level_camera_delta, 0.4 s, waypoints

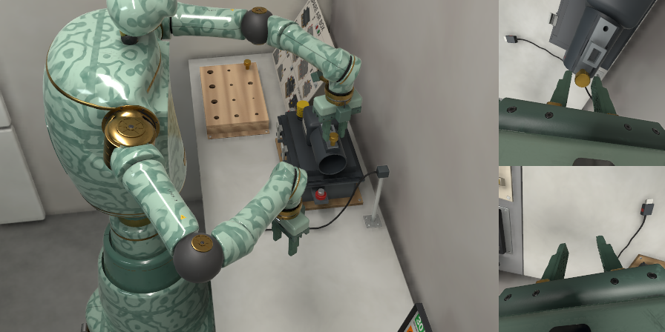R 75 1216 928, 1 100 -1, -61 1 79, 46. L 207 1121 1204, -1 100 0, 94 1 35, 32. Base. Camera 1397, -1 72 70, 100 1 0

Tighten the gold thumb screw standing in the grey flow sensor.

R500500500 L500500500500396501500 B500500500
